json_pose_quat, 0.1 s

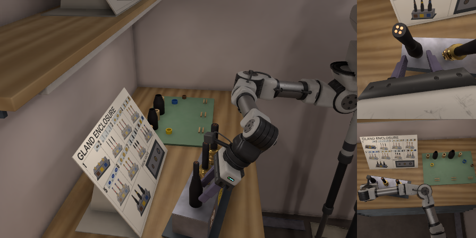R 657 499 132, 56 11 -82, 18 -98 -1, 50. Base. Camera 563 1127 708, 22 -84 -49, -97 -24 -1
{"arm": {"position": [0.657, 0.499, 0.132], "rotation": [0.031, -0.950, -0.083, -0.300], "gripper": 0.050}, "base": [0.000, 0.000, 0.000]}

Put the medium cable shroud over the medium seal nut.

{"arm": {"position": [0.631, 0.489, 0.174], "rotation": [0.037, -0.948, -0.103, -0.299], "gripper": 0.058}}
